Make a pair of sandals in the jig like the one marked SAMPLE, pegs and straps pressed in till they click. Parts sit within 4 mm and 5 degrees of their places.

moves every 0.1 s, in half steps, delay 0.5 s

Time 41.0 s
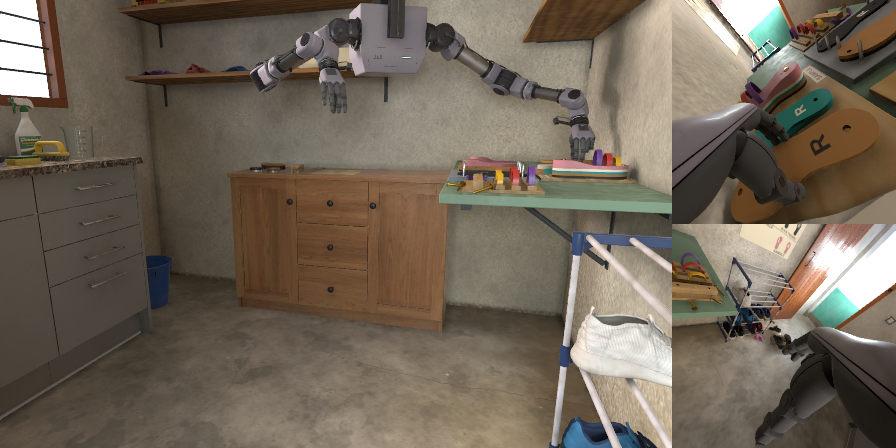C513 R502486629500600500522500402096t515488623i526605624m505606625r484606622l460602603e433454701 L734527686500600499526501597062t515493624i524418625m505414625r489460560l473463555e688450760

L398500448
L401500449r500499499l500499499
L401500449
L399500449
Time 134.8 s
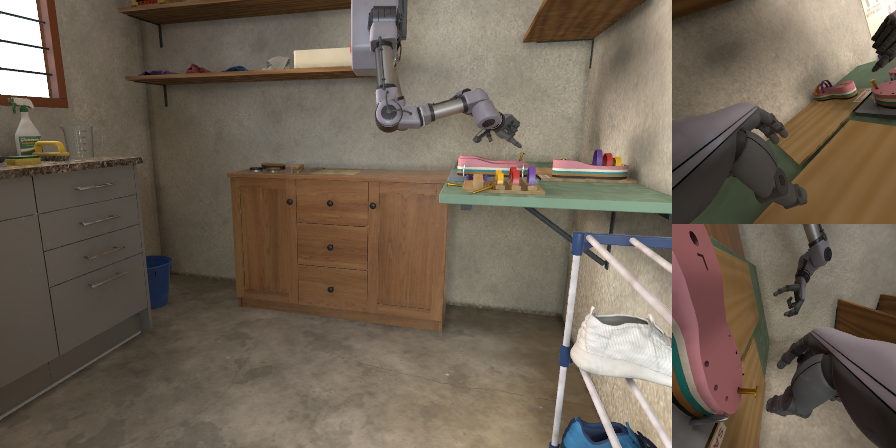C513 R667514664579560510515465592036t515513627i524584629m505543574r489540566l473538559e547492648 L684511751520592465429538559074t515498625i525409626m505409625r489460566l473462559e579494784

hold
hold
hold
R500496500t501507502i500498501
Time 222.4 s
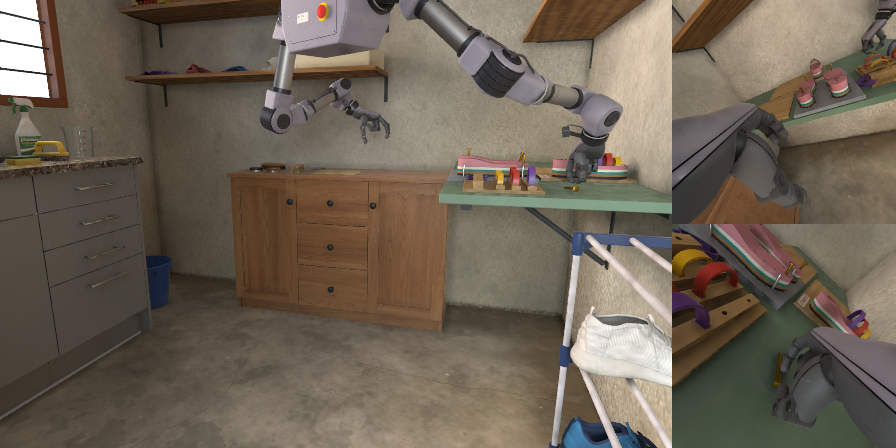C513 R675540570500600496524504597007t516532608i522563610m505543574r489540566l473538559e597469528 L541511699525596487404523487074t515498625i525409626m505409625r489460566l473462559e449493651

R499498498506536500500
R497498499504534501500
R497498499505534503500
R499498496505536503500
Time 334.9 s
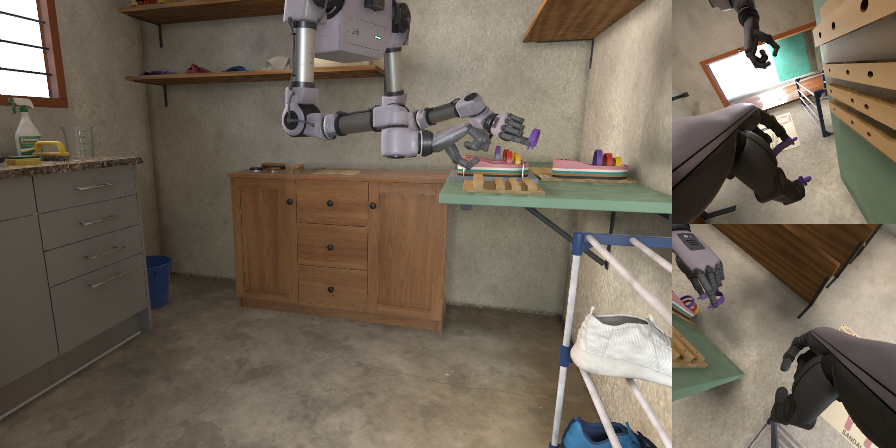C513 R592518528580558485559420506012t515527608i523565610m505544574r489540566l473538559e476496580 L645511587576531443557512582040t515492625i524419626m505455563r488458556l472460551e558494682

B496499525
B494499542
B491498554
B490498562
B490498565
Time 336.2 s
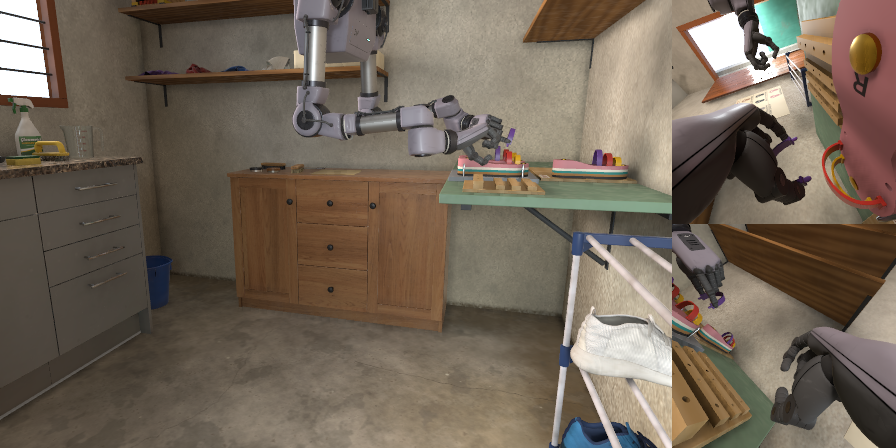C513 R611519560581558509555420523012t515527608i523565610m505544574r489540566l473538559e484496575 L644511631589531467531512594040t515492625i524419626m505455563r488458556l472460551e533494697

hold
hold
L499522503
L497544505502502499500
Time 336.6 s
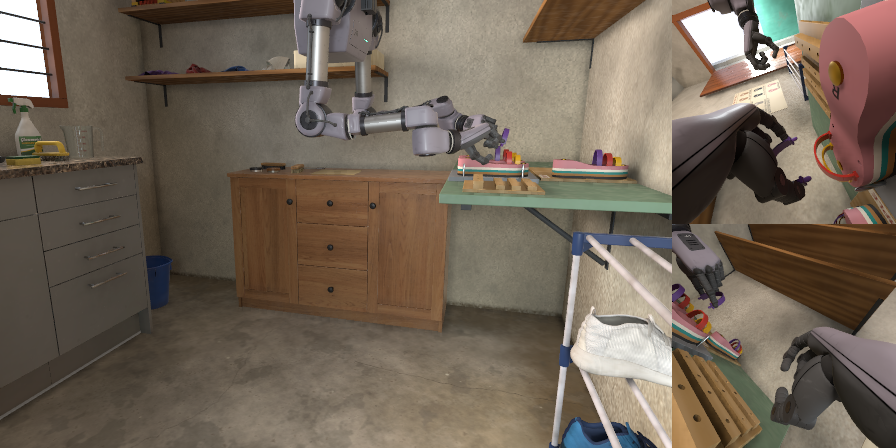C513 R613518564580558512554420526012t515527608i523565610m505544574r489540566l473538559e486496574 L643511637590531471527512596040t515492625i524419626m505455563r488458556l472460551e529494698

L497550505
L499542503500502500500
L501534502
L501526502
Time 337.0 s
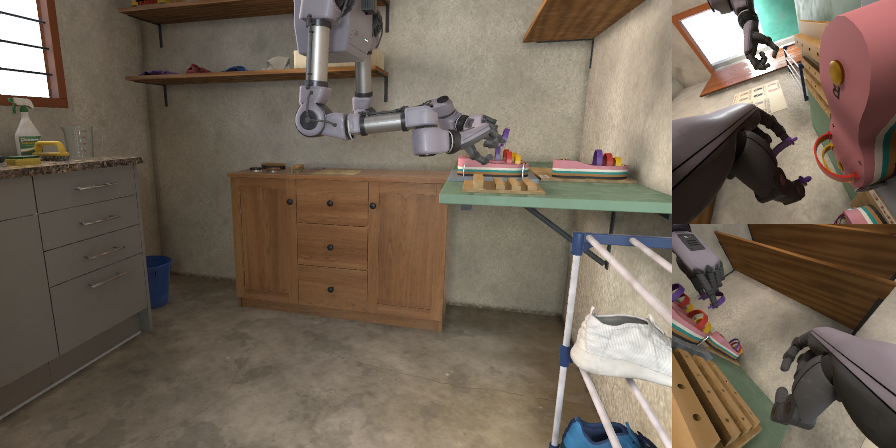C513 R613519564580558512554420526012t515527608i523565610m505544574r489540566l473538559e486496574 L643511637590531471527512596040t515492625i524419626m505455563r488458556l472460551e529494698

L500516500
hold
hold
hold
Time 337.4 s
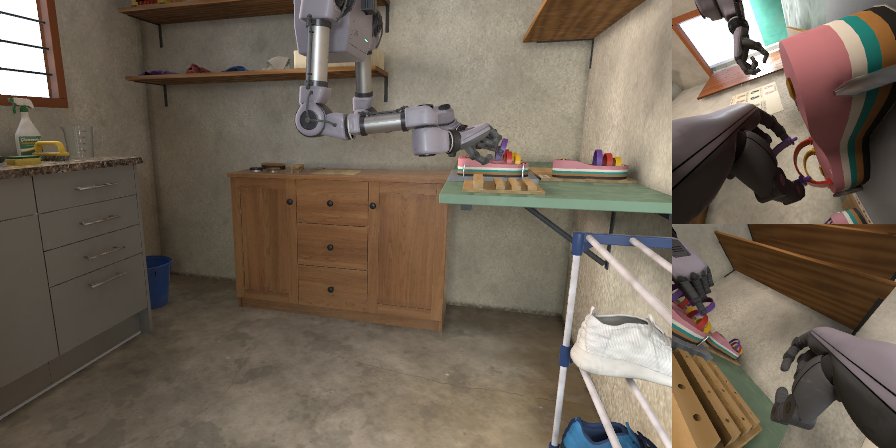C513 R613519564580558512554420526012t515527608i523565610m505544574r489540566l473538559e486496574 L642521638590531470528511595040t515492625i524419626m505455563r488458556l472460551e530493698

L498504501
L496510501502500499500
L496514501
L496514501
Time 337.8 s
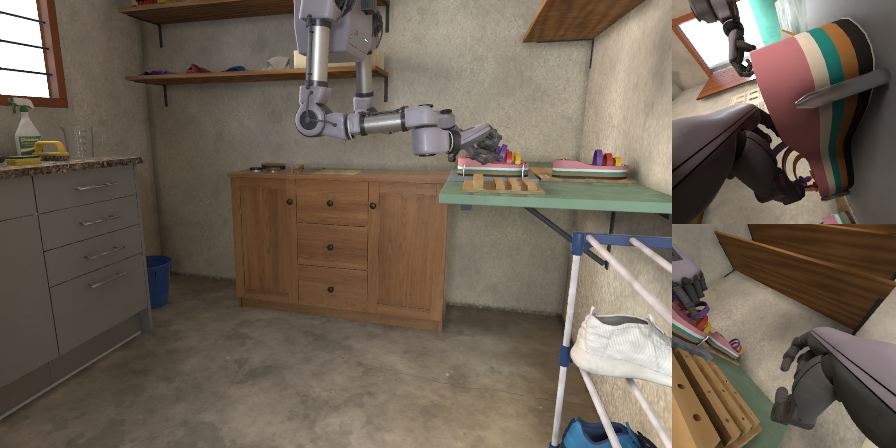C513 R613518564580558512554420526012t515527608i523565610m505544574r489540566l473538559e486496574 L642525638590531470528511595040t515492625i524419626m505455563r488458556l472460551e531493698

L498508501
hold
L500502500
hold
hold
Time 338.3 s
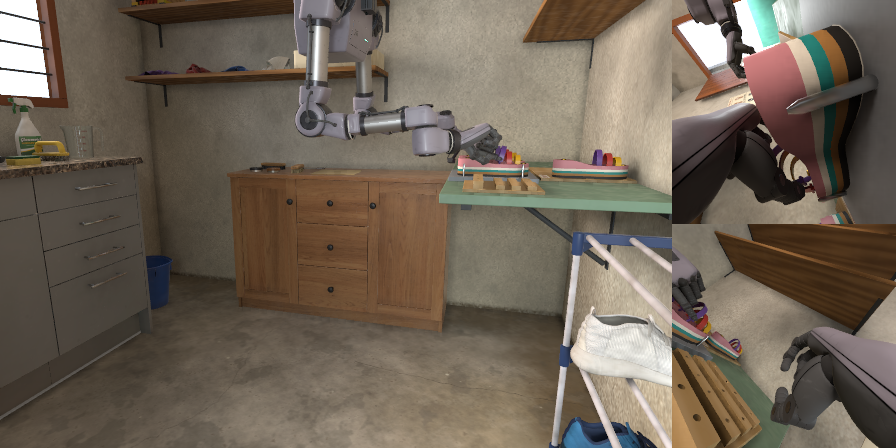C513 R613519564580558512554420526012t515527608i523565610m505544574r489540566l473538559e486496574 L642526638590531470528510595040t515492625i524419626m505455563r488458556l472460551e530494698

Rt513507503i501510505m500500505r500500501
Rt534523501i503537508m500510532r500499515l500499506
Rt546541490i506560499m500553551r499525547l499507528
Rt536554474i506560486m500598530r494576548l492543544
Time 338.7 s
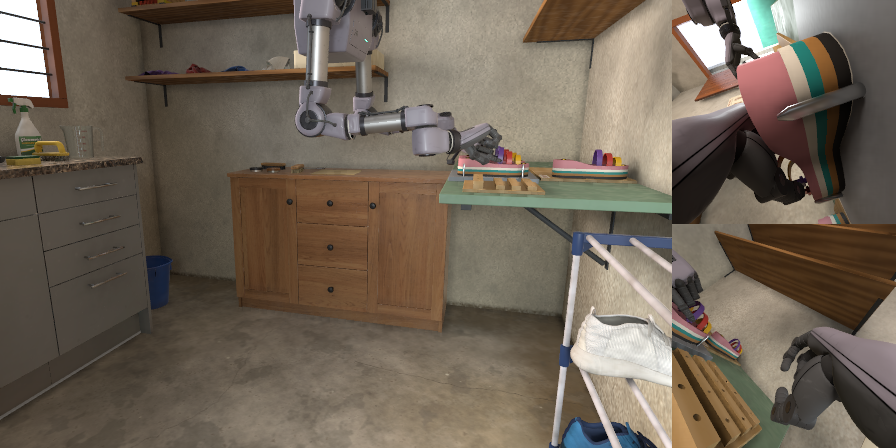C513 R613519564580558512554420526012t515527608i523565610m505544574r489540566l473538559e486496574 L641528638590531470528510595040t515492625i524419626m505455563r488458556l472460551e530494698

Rt506557465m500598495r492598519l484579523
Ri502516489r492582484l484577496
Rt490518488i501506494m500512492r497530485l492538487
Rt496500501i499494506m500493506r499507494l498508494
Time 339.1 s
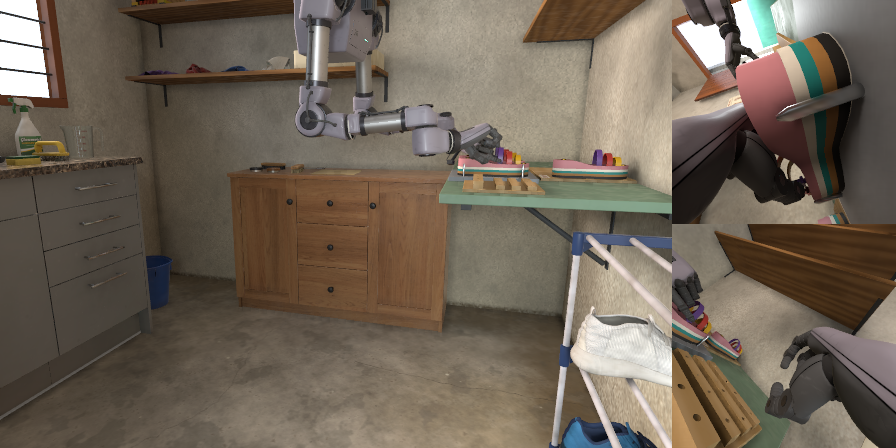C513 R613519564580558512554420526012t530534612i524578616m505543584r489539569l473537561e486496574 L641528638590531470528510595040t515492625i524419626m505455563r488458556l472460551e530494698

Rt498485509i496463524m500453521r502480512l501493505
Rt489471512i493430527m500412499r506432512l508462513
Rt477459507i492421515m500411467r508406479l515429494
Rt467456497i495446502m500443452r506426454l514432468
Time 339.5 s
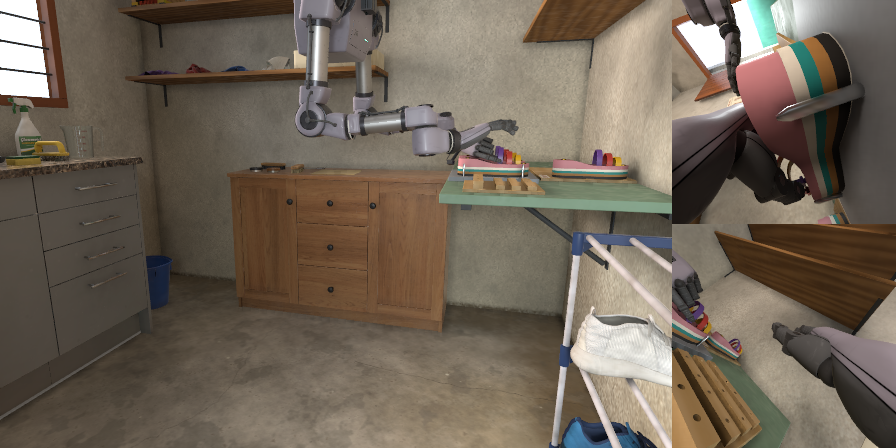C513 R613518564580558512554420526029t559601577i530638602m505650606r481638604l457615592e486496574 L641528638590531470528510595040t515492625i524419626m505455563r488458556l472460551e530494698

Rt476470494r502468452l507461457
Rt486486495m500496488
Rt493496495i500501500m500499494r500500492
Rt493500496m500500496l500500497 Lt501494500i500506500r500499500
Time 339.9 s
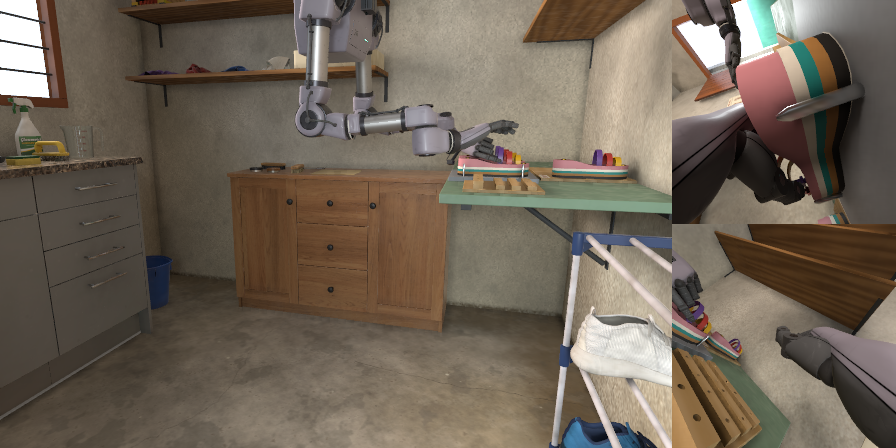C513 R613519564580558512554420526000t554589584i526605624m505600626r483614617l460605598e486496574 L641528638590531470528510595040t515492625i524419626m505455563r488458556l472460551e530494698

Rt497499497 Lt500498500i500502500
Lt500501500i500499500r500501500
Rt499500498 Lr500501500
Lt500501500i500499500
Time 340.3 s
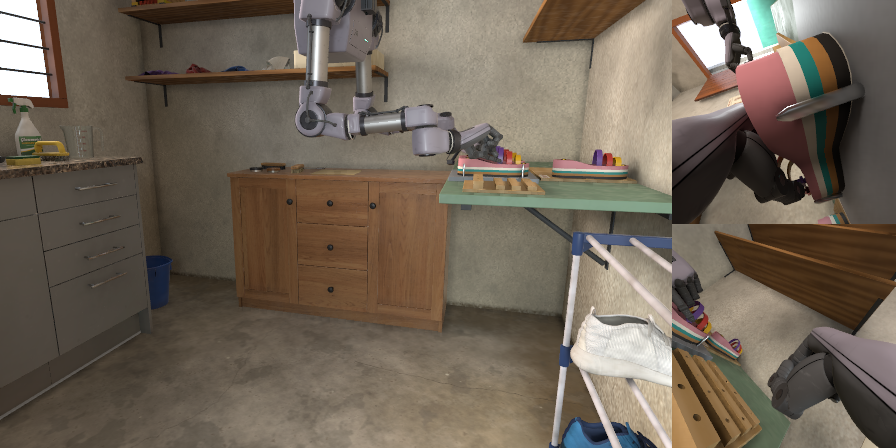C513 R613519564580558512554420526000t529546586i520548625m505543579r489540569l473538563e486496574 L641528638590531470528510595040t515492625i524419626m505455563r488458556l472460551e530494698

Rt500501499i500502501 Lt500501500
Ri500502501 Lt500503500i500497500
Rt500501499 Lt501506500i501494500m500501503r500501503l500501502
Lt501507500i501494500m500501507r500501505l500501504
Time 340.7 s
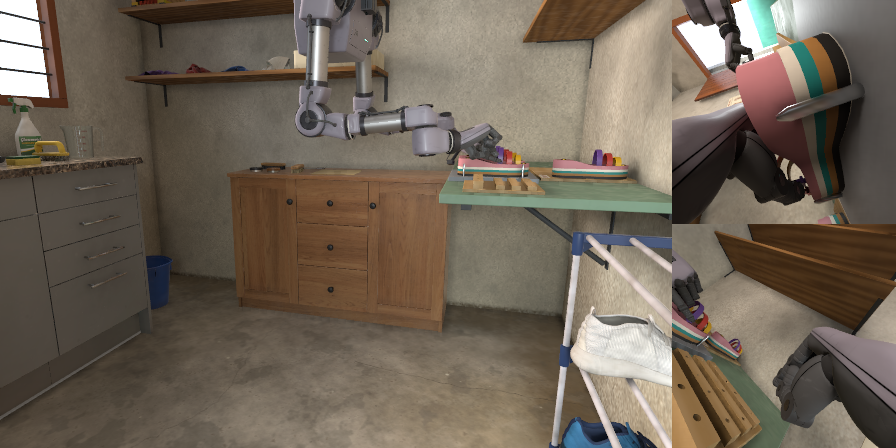C513 R613519564580558512554420526000t521544582i520546624m505543575r489540567l473538560e486496574 L641528638590531470528510595041t514493625i524418626m505455563r488458556l472460551e530494698

Lt501506500m500502507r500500507l501502505
R500498500 L498496501m500500506r500501506l500501505
R500484500 L491480503m500500505r500501505l500501504
R500470500 L483460506t500498500l500500503
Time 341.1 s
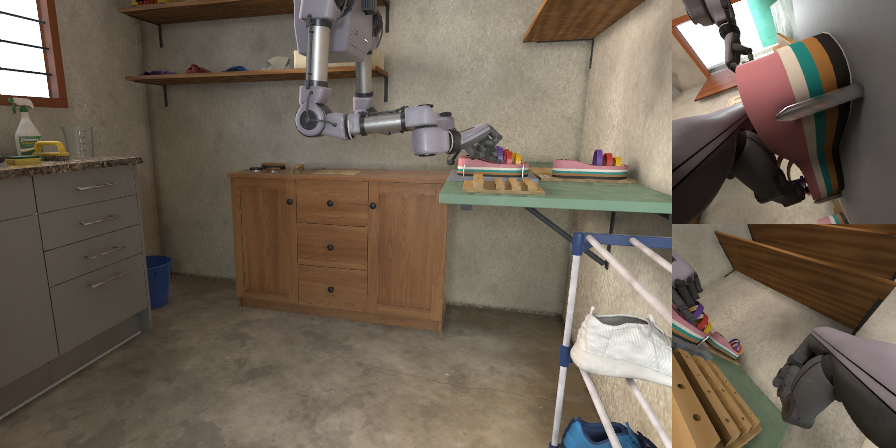C513 R613519564580558512554420526000t521544581i520546624m505543575r489540567l473538560e486496574 L641528638590531470528510595043t514495625i524417626m505455563r488458556l472460551e530494698

R500466500 L483436506t500496500
R500470500 L489420504499498503500t500496500
R500482500 L492432507497492511500t499496500
L494452513494484521500
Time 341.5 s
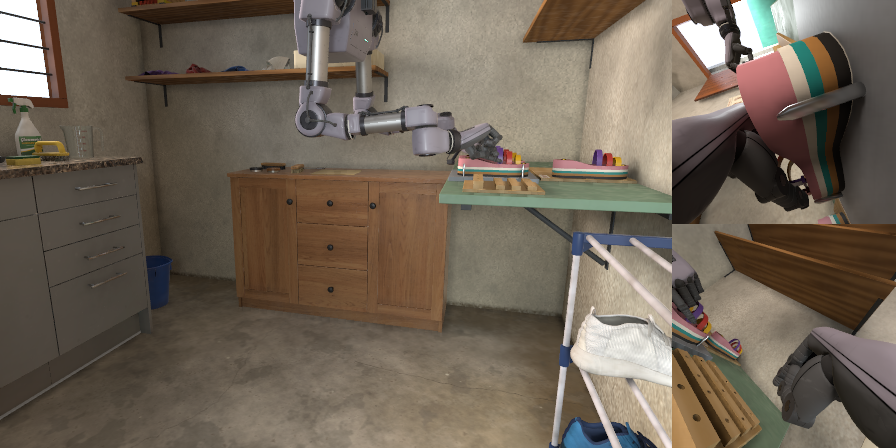C513 R613518564580558512554420526000t521544581i520547625m505543575r489540567l473538560e486496574 L641527638590531470528510595053t515502625i524411626m505457570r489459563l473462556e530494698

L493474517492478526500t500499500
L495490516492478528500
L495496516492478528500
L496496518493476530500
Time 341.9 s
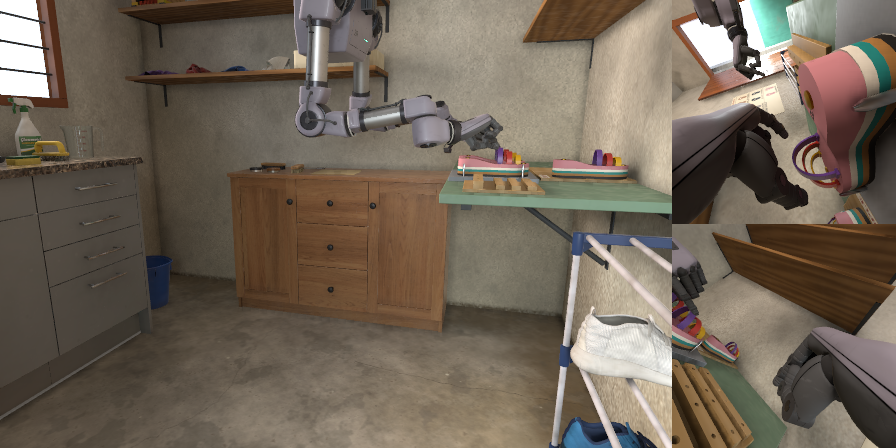C513 R613512564580558513554420526000t521544581i520547625m505543575r489540567l473538560e485496576 L638514639590532470528511596050t516499625i524411626m505457574r489460566l473462559e526493701

L494498519493478530500
L494496519493478530500
L496496518493476530500
L496496518493476530500
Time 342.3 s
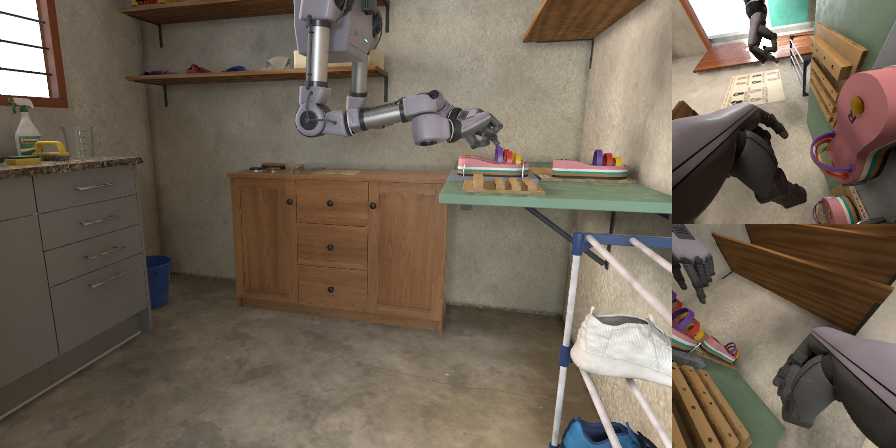C513 R612511564580558512554420526000t521544581i520547625m505543575r489540567l473538560e485496577 L636508643586547481511519598048t515497625i524411626m505457574r489460566l473462559e522493699

L496496518493478530500
L497498518492478528500
L497498518492478528500
L496498518495478529500
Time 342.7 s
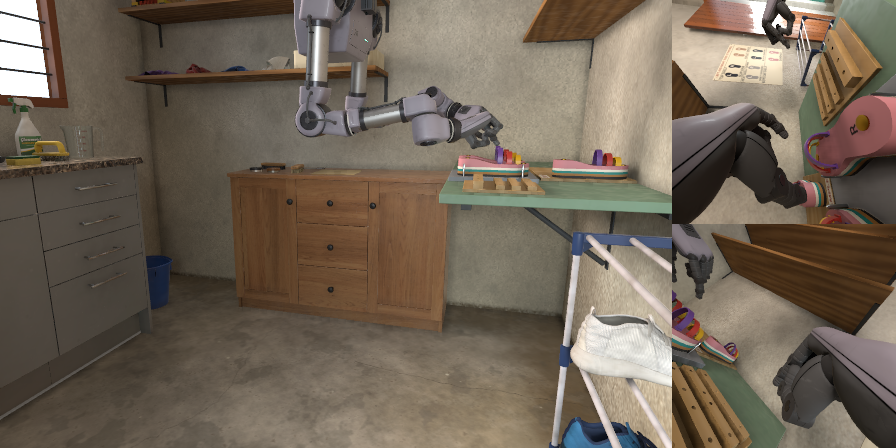C513 R613511564580558512554420526000t521544581i520547625m505543575r489540567l473538560e485496577 L635508648576565491490524596048t515497625i524411626m505457574r489460566l473462559e521494696

L496496520495478529500
L496496520493478530500
L497498522493478530500
L498498520493478530500
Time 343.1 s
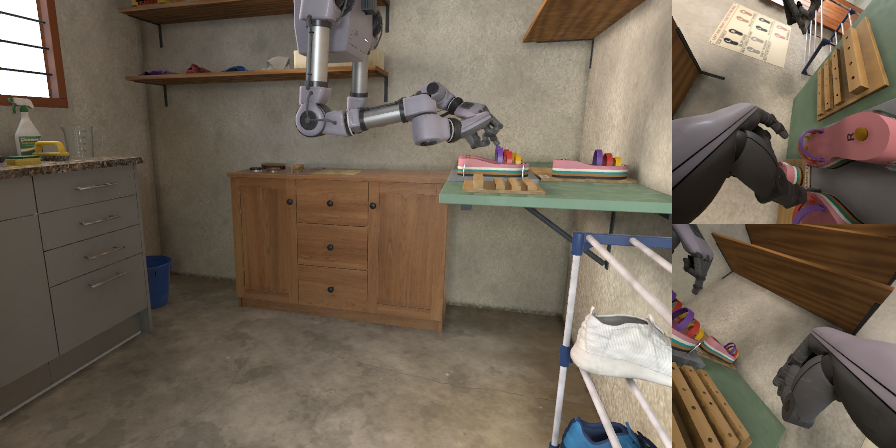C513 R613511564580558512554420526000t521544581i520547625m505543575r489540567l473538560e485496577 L633508653558581500466525591048t515497625i524411626m505457574r489460566l473462559e524494694

L498500520493478530500
L498500520492478528500
L497500522494478527500
L496498520494480527500
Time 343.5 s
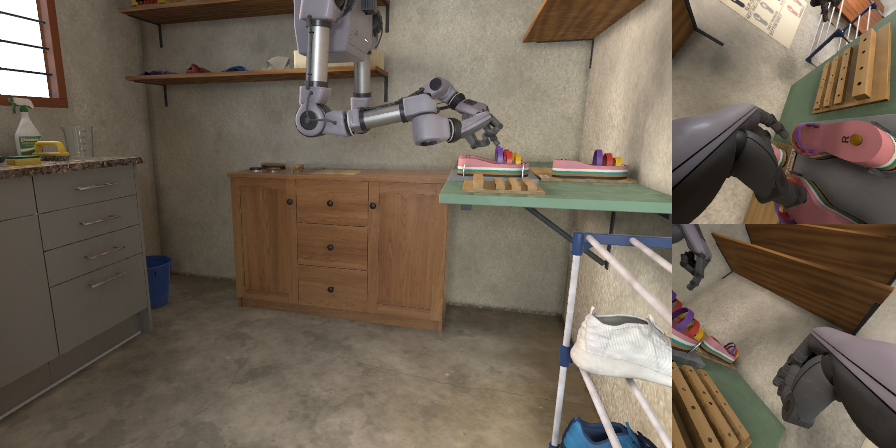C513 R613511564580558512554420526000t521544581i520547625m505543575r489540567l473538560e485496577 L632508657541591503448520583048t515497625i524411626m505457574r489460566l473462559e528494695

L499498515495484523500
L499500511497488516500
L500500506499494509500
hold
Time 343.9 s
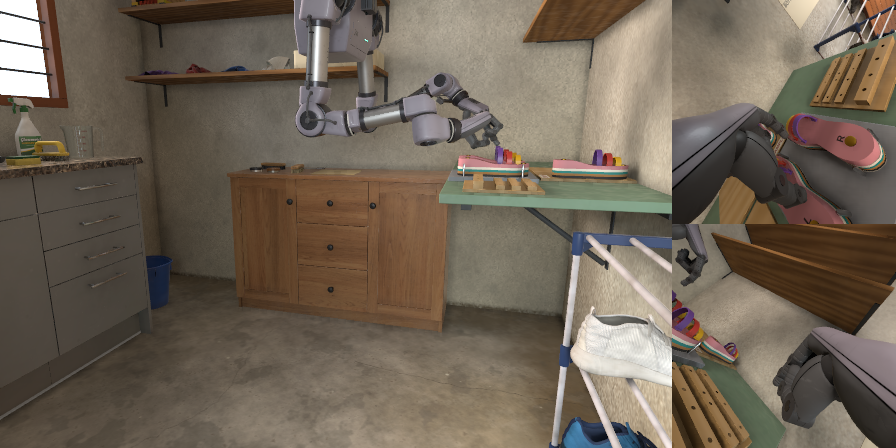C513 R613511564580558512554420526000t521544581i520547625m505543575r489540567l473538560e485496577 L630508661519598503431511572048t515497625i524411626m505457574r489460566l473462559e534493700

hold
hold
B501505507
B503514521
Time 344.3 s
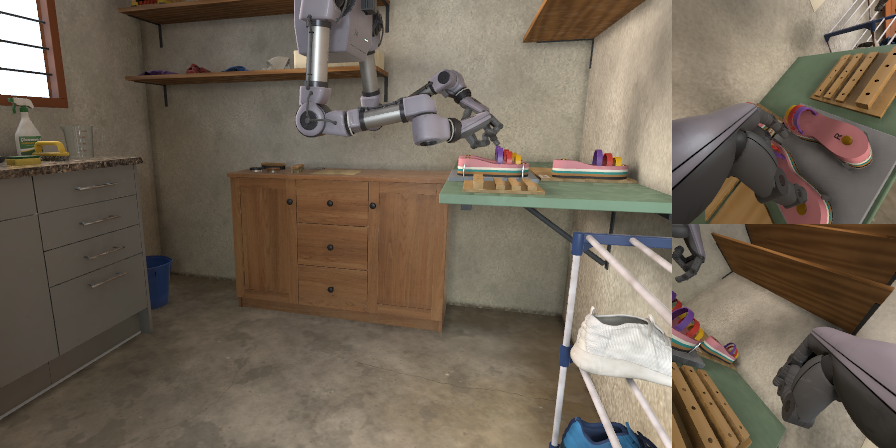C513 R613511564580558512554420526000t521544581i520547625m505543575r489540567l473538560e485496577 L629508665502600501422501562048t515497625i524411626m505457574r489460566l473462559e540491704

B506523535
L502498506 B507532548
B508539559
B509544567
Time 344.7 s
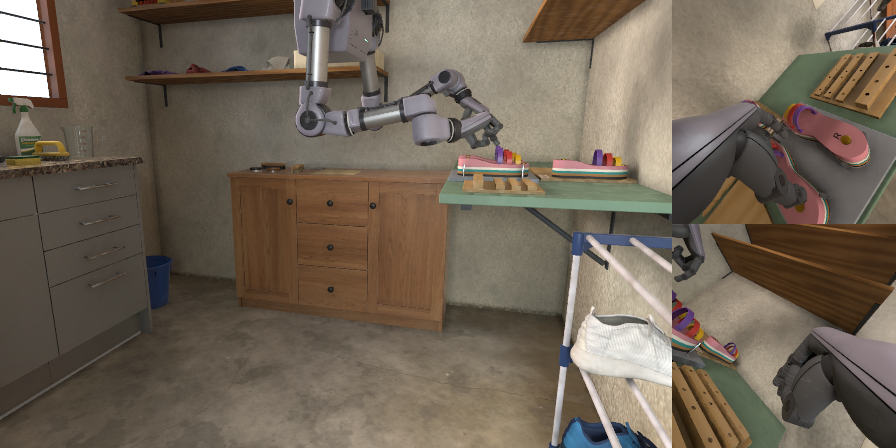C513 R613511564580558512554420526000t521544581i520547625m505543575r489540567l473538560e485496577 L629508665500600500421500562048t515497625i524411626m505457574r489460566l473462559e540491705

B509546570
B509548573
B509546570
B509543565
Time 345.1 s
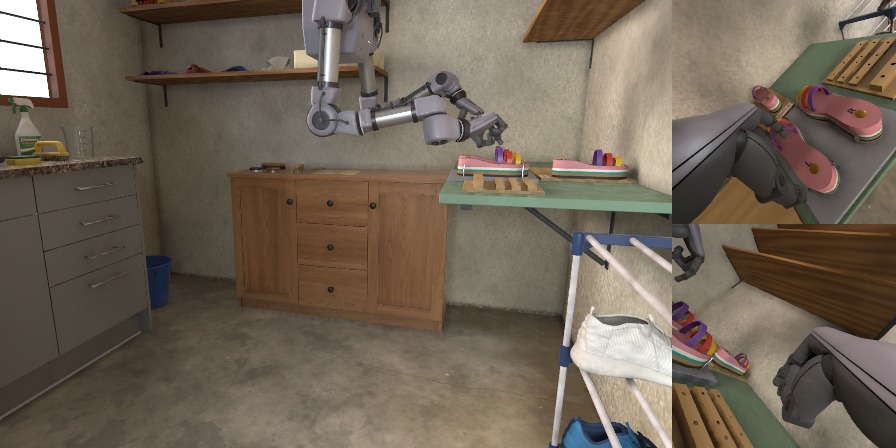C513 R625511588578558522550420532000t521544581i520547625m505543575r489540567l473538560e500496587 L629508690500600500414500552048t515497625i524411626m505457574r489460566l473462559e535491722

B508537556
B506529545
B504521533
B503512520
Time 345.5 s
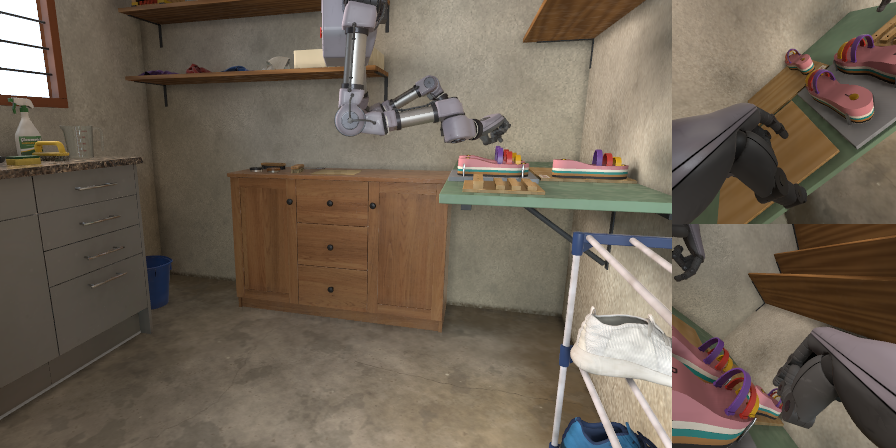C513 R639511628573558536544420541000t521544581i520547625m505543575r489540567l473538560e514496602 L624508729500600500406500535048t515497625i524411626m505457574r489460566l473462559e527491740

hold
hold
hold
hold
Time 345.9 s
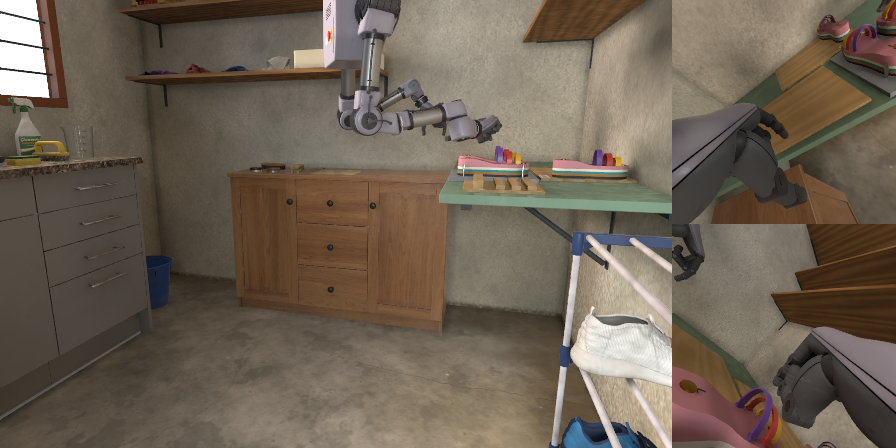C513 R644511668565558549536420548000t521544581i520547625m505543575r489540567l473538560e526496620 L612508765500600500402500518048t515497625i524411626m505457574r489460566l473462559e514491758

hold
hold
hold
R511498496496494506500
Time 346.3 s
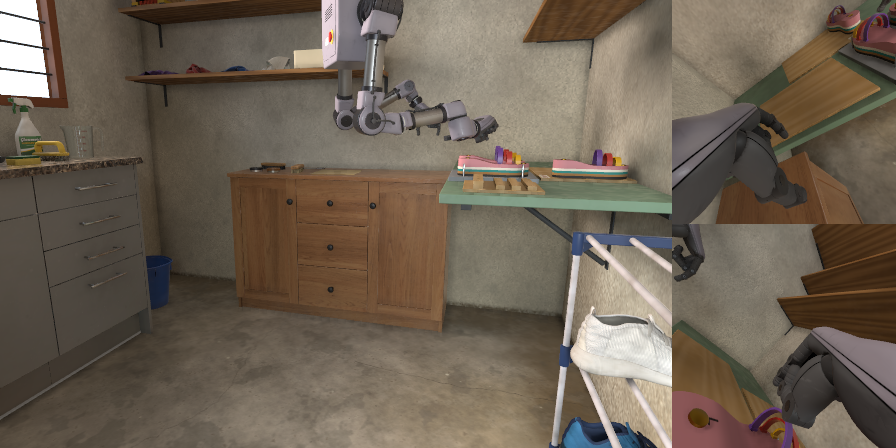C513 R644511675564558551534420549000t521544581i520547625m505543575r489540567l473538560e528496623 L608508770500600500401500514048t515497625i524411626m505457574r489460566l473462559e512491761

R523498492489488512500
R534496487485482518500
R539496485482480521500
R543496484480480522500
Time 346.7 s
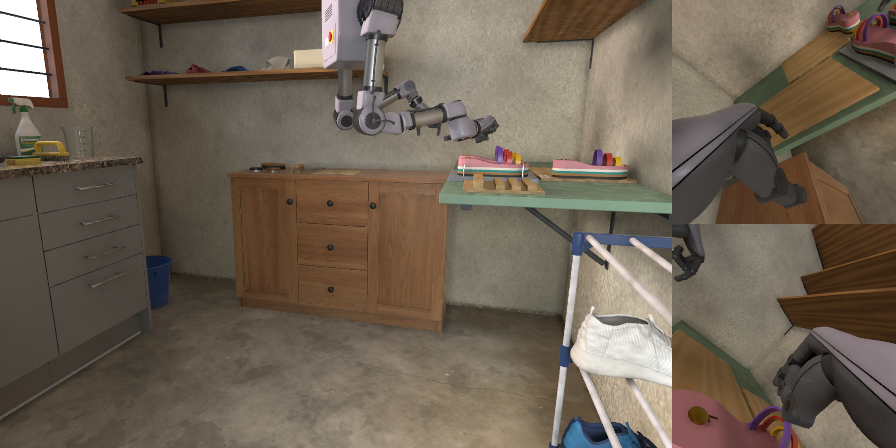C513 R644511675563558551534420549000t521544581i520547625m505543575r489540567l473538560e528496623 L608508771500600501401500514048t515497625i524411626m505457574r489460566l473462559e512491761

R543498484480480523500
R541498484480478523500
R542496486480478522500
R542496486480480522500
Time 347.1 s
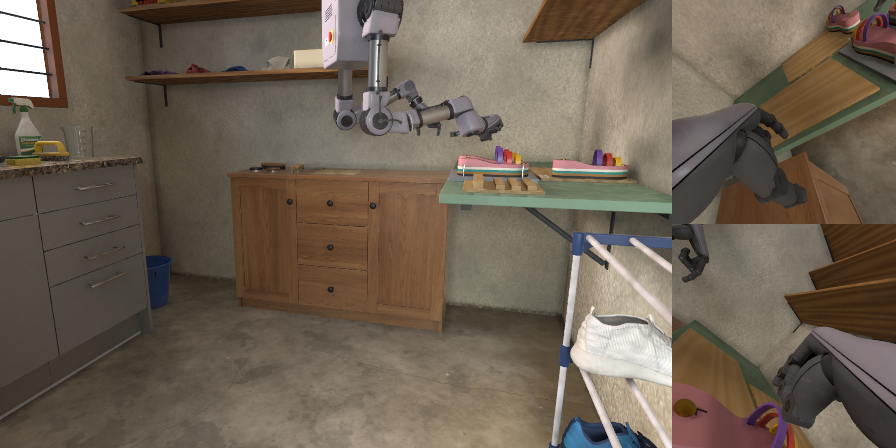C513 R649511673552568552536428559000t521544581i520547625m505543575r489540567l473538560e540496620 L608508771500600501401500514048t515497625i524411626m505457574r489460566l473462559e512491761

R544500485480480522500
R542512486480480522500
R538524487482480521500
R523540492490486514500
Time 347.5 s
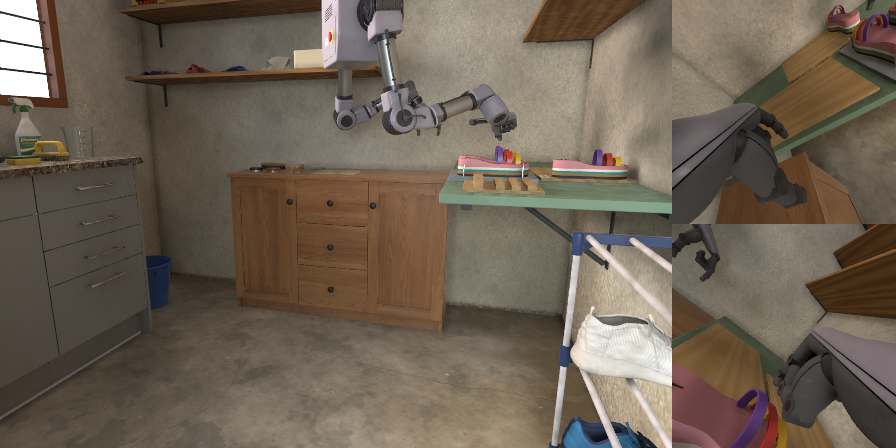C513 R658511670531583547536444575000t521544581i520547625m505543575r489540567l473538560e559493617 L608508771500600501401500514048t515497625i524411626m505457574r489460566l473462559e512491761

R508546497496496506500
R499534498
R500510500
hold
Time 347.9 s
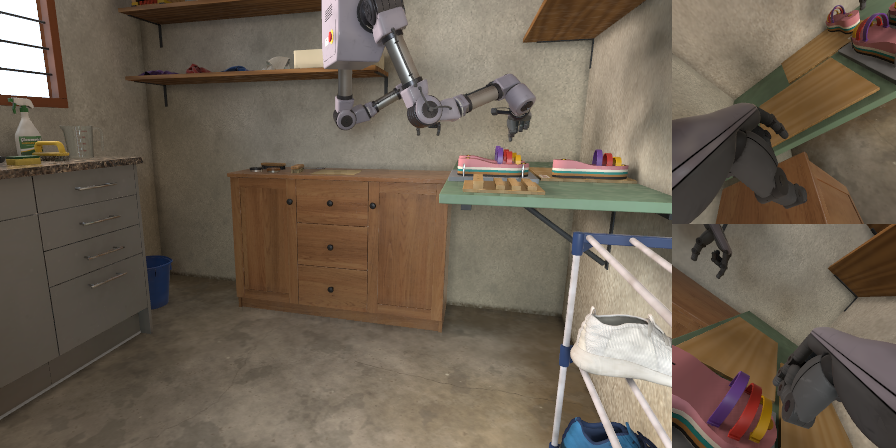C513 R665512667513591538532460586000t521544581i520547625m505543575r489540567l473538560e574488618 L608508771500600501401500514048t515497625i524411626m505457574r489460566l473462559e512491761

hold
hold
R499506503
R499510504
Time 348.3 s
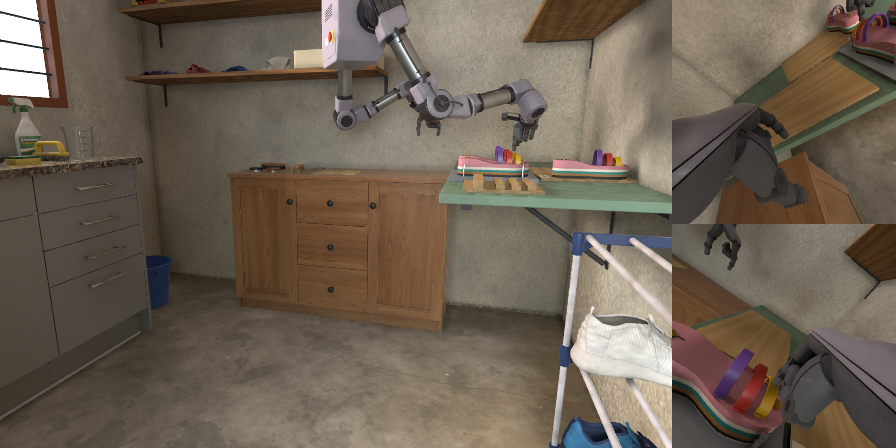C513 R668521665504594534529466589000t521544581i520547625m505543575r489540567l473538560e582484620 L608508771500600501401500514048t515497625i524411626m505457574r489460566l473462559e512491761

R497514503
R496516499
R493520498
R491524497
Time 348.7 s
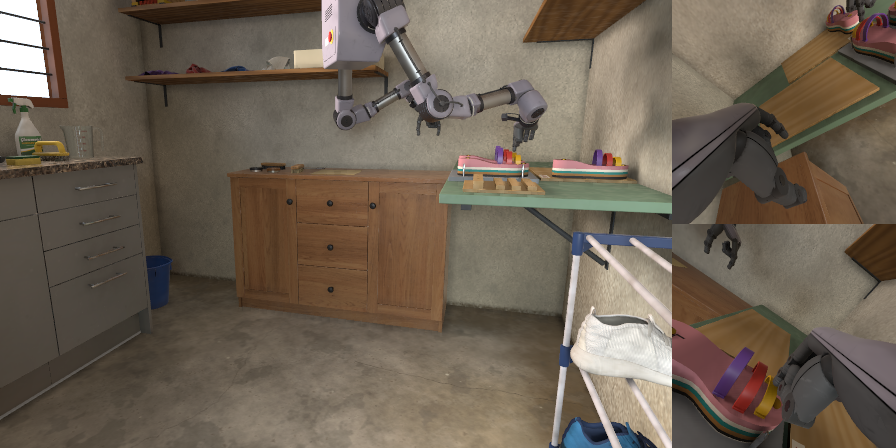C513 R668521665504594534530466589000t521544581i520547625m505543575r489540567l473538560e581485620 L608508771500600501401500514048t515497625i524411626m505457574r489460566l473462559e512491761

hold
hold
hold
R494504500i500498499
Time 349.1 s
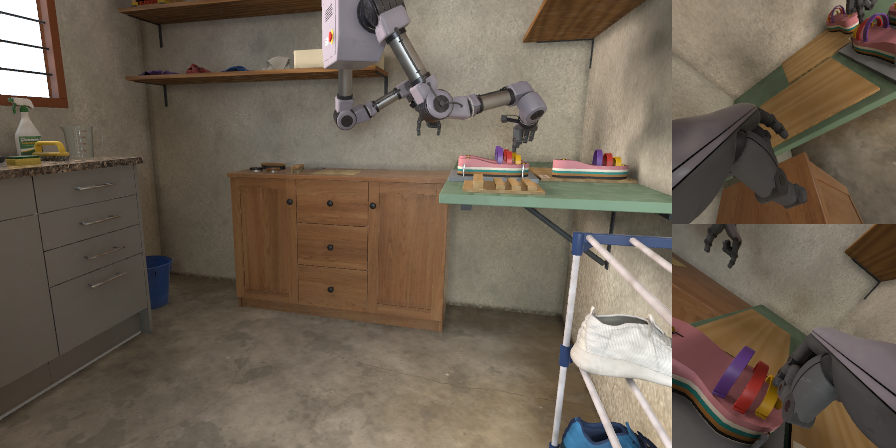C513 R668522666505594535529465589000t521544581i520547625m505543575r489540567l473538560e581485620 L609508771500600501401500514048t515497625i524411626m505457574r489460566l473462559e512491761

R494488502
R487470506
R479460507
R471480508i500501501
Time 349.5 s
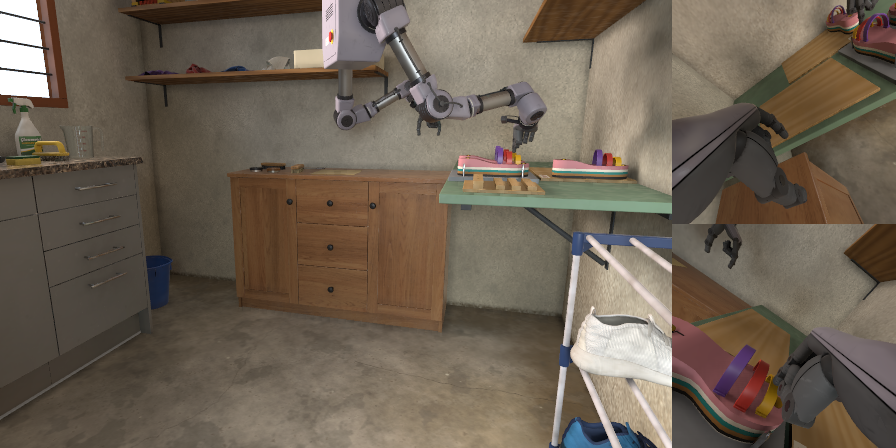C513 R668522666505594535529465589000t521544581i520548625m505543575r489540567l473538560e581485620 L609508771500600501401500514048t515497625i524411626m505457574r489460566l473462559e512491761

R473504507
R482510504
hold
hold
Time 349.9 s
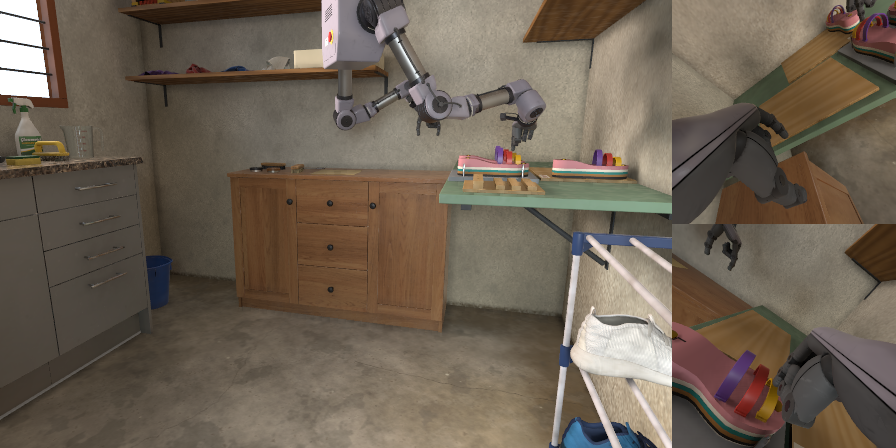C513 R666519666504594534530466589000t521544581i520546624m505543575r489540567l473538560e580485620 L608508771500600501401500514048t515497625i524411626m505457574r489460566l473462559e512491761

hold
hold
hold
hold
